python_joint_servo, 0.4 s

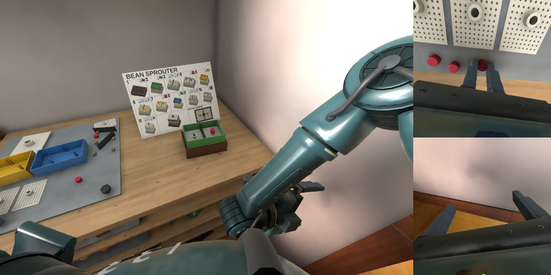R joints 108 -13 -139 118 -92 106 -101, 352 -170 93, 48 -82 -33, 38 -15 91, 110. L joints 94 129 -109 101 85 -75 4, 116 631 23, -1 0 -100, 52 -86 0, 17. Torso joints 354. Base. Camera 110 22 488, 72 19 -67, 26 -97 0
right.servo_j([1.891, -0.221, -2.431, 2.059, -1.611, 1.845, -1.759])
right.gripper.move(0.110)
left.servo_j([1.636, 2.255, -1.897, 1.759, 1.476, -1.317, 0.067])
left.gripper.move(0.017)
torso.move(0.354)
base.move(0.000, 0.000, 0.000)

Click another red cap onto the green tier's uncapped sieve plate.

right.servo_j([1.889, -0.222, -2.433, 2.057, -1.613, 1.844, -1.759])
left.servo_j([1.642, 2.246, -1.831, 1.843, 1.472, -1.395, 0.156])
left.gripper.move(0.000)
